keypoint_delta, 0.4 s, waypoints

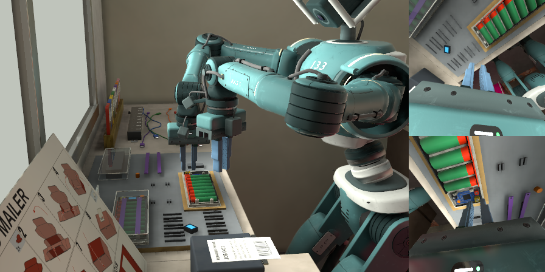R -45 440 1256, -2 99 13, -99 0 -11, 16. L 37 353 1008, 0 100 0, 71 0 70, 13. Base. Camera 485, 0 27 96, 100 0 0

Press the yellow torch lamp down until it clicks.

R510501514503502468503502468 L500500500 B500500500
